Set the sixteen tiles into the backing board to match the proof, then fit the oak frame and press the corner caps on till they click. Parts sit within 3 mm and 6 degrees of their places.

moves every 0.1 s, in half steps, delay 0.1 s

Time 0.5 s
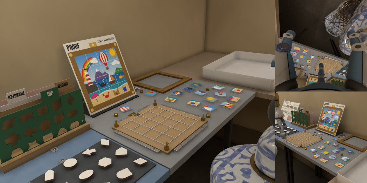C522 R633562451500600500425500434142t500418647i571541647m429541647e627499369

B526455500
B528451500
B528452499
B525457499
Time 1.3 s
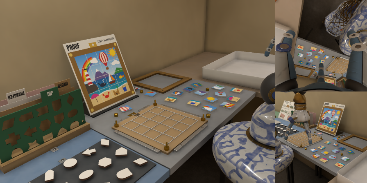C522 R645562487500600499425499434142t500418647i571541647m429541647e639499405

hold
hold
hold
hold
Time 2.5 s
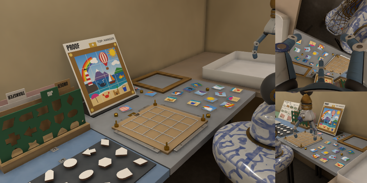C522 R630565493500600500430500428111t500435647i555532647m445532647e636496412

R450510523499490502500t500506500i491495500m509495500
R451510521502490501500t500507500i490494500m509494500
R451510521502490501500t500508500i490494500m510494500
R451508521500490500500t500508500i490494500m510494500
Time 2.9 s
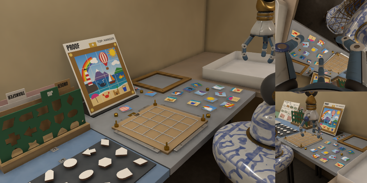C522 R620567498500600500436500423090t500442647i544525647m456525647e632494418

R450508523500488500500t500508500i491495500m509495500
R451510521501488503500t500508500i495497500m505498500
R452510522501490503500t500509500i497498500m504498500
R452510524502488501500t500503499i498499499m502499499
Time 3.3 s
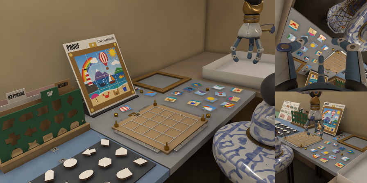C522 R609569503500600499443499418070t500452647i535520647m465521647e625492424

R450510523502488501500t500508498i487493496m513492496
R451510521500488500500t500502500i499500500m501500500
R452510522500488500500t500505500
R450510523502488501500
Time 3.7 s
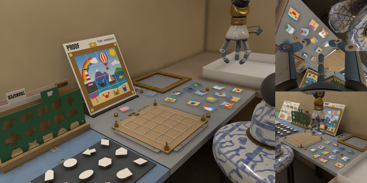C522 R598571508500600499450499413056t500459646i529517646m471517646e615490430

R451510521502488501500
R452510522502488501500
R452512524500488500500i501500500m499500500
R452512524499488502500e418516521
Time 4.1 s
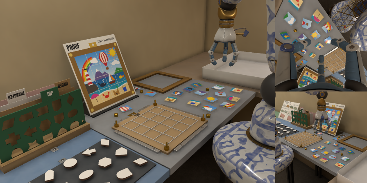C522 R587574513500600500458500409061t500461646i533520647m467520647e596490434

R450512523501488503500e438516520
R451512521502488501500
R452512522500488500500
R452514522500488500500
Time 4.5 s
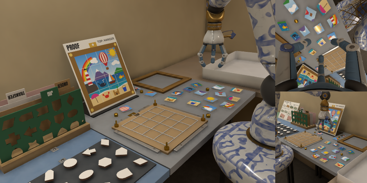C522 R577576517500600499467500406062t500461646i534519647m466520647e581493438

R452514522501488503500
R451514521501488503500
R452514522502488501500e480514522
R452514522500488500500
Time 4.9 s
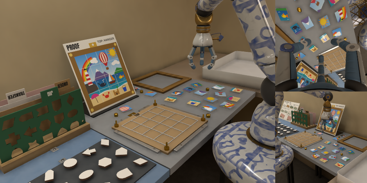C522 R566579522500600499476499403062t500461646i534519647m466520647e573497443

R452512522500488500500
R451514521502488501500
R451516521501488503500e488512523
R452514522501488503500
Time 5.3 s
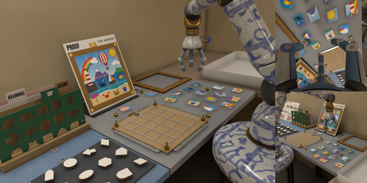C522 R555583527500600499485499401062t500461646i534519647m466520647e567501448

R454516523502488501500
R451516519502488501500
R452516522499488502500
R452518522499490502500e488522530
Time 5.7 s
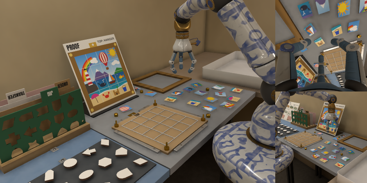C522 R545586532500600499494499400062t500461646i534519647m466520647e563505454

R452518522502490501500
R453518520502490501500
R453520520501490503500
R455520521501490503500
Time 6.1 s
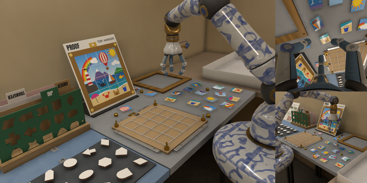C522 R535590536500600499502499400062t500461646i534519647m466520647e559511460

R455520521500490500500
R455522521500492500500
R455526521501492503500
R458524518501492503500
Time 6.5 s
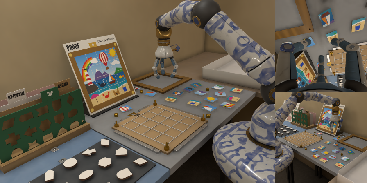C522 R525595541500600499509499400062t500461646i534519647m466520647e555518466

R474514511
hold
hold
hold
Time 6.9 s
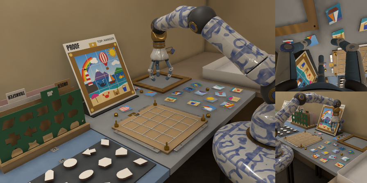C522 R520597543499600499512499401062t500461646i534519647m466520647e553523470

R500500500
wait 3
R501498503
hold
R500500500
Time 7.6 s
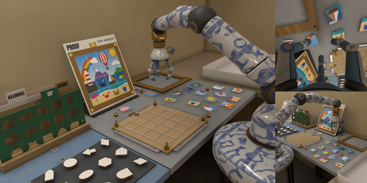C522 R520597543499600499512500401062t500461646i534519647m466520647e553523470

hold
R490506503500498500500
R474518511500494500500
R463530517500494500500
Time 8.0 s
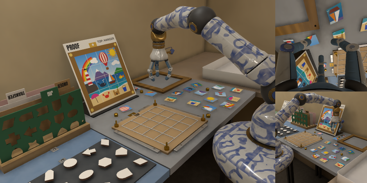C522 R519598544499600500513500401062t500461646i534519647m466520647e552524470

R460536518500494500500
R465538516500494500500
R469542513502494501500
R477544510
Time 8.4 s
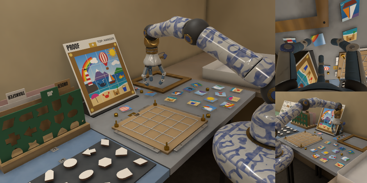C522 R511606548500600499517499402062t500461646i534519647m466520647e549534476

R486542507
R494534504e490520503
R497522501
R500512500
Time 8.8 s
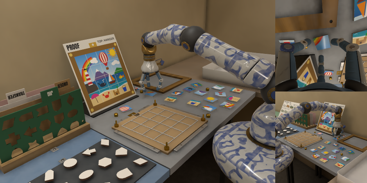C522 R508614549500600500518500402062t500461646i534519647m466520647e547541478

hold
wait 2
Rt500504501i496498500m504498500
hold
Rt500501500i499499499m501499499
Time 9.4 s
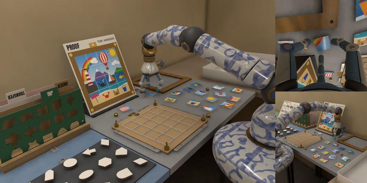C522 R508615549500600500518500402061t500461646i533519647m467519647e547541478

Rt500507498i491495497m509494497
Rt500501500i499499500m501499500
Rt500501500
hold
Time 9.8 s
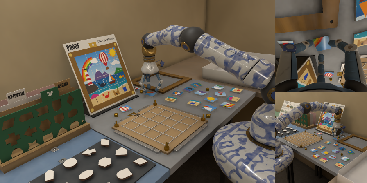C522 R508615549500600500518500402047t500467646i527515645m473515645e547541478

hold
R501508498i501501500m499501500
R501516498
R501518498500498500500
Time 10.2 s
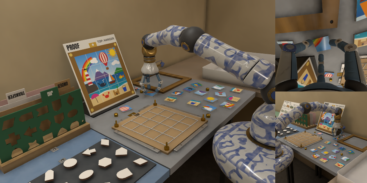C522 R508617549500600500518500402052t500465646i530517647m471517647e547541478

R501512498
R500506500
R500504500
hold
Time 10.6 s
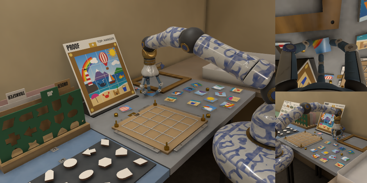C522 R508619549500600500519500402053t500465646i530517647m470517647e546542478

hold
hold
Rt500505500i496497500m504497500
hold
Ri496498500m504498500
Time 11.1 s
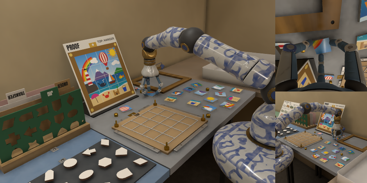C522 R508619549500600500519500402049t500467647i529516647m472516647e546542478

Rt500505500i495498500m505498500
Rt500505500i495498500m501500500
Rt500501499i498499499m502499499
Rt500504498i493496497m507496497
Rt500507497i491494496m510494496
Rt500507498
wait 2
R499484497500502500500
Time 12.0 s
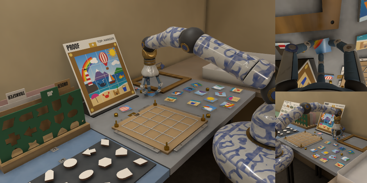C522 R508619549500600500519500402046t500470647i527515647m473515647e546542478

R497468486500506500500
R486464449500524500500
R475470408500546500500
R467480383500562500500e469436399
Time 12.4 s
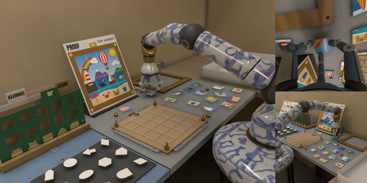C522 R507614544499600500511500401046t500470647i527515647m473515647e546536474

R468490377498572499500e471450396
R466498374498580499500e476460398
R466498374498584499500e482468400
R466498374499586497500e486476402
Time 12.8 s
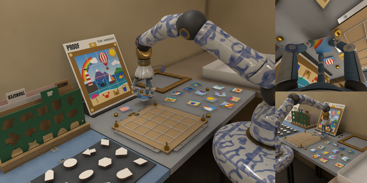C522 R500612518499600500460500408045t500470647i527515647m473515647e540524451

R466500374498586499500e489484403
R466500374498584499500e491490404
R468498377498578499500e496496408
R469500384498568499500e499500416
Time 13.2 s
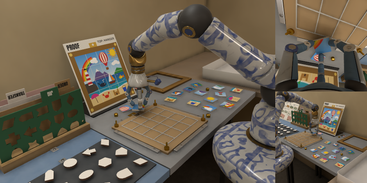C522 R492612491499600501413499450045t500470647i527515647m473515647e538520430

R473500396498556499500
R479500423498540499500
R486502449498524499500
R493506474498512499500
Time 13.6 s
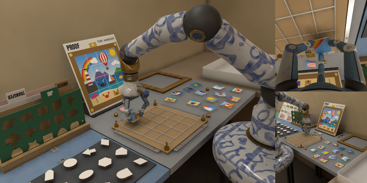C522 R486612470499600501400499490045t500470647i527515647m473515647e539519414

R497510490
R500508500
R500504500
hold
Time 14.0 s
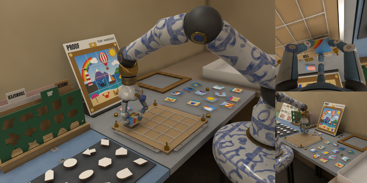C522 R485613466500600500400500496045t500470647i527515647m473515647e538520412

R500500500
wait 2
R500506500
R501512498
R501512498
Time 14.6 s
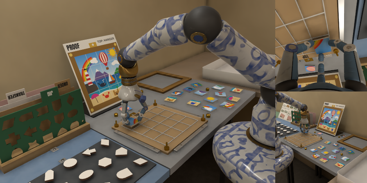C522 R485614466500600500400500495045t500470647i527515647m473515647e538520412

R500510500
hold
R500504500
hold
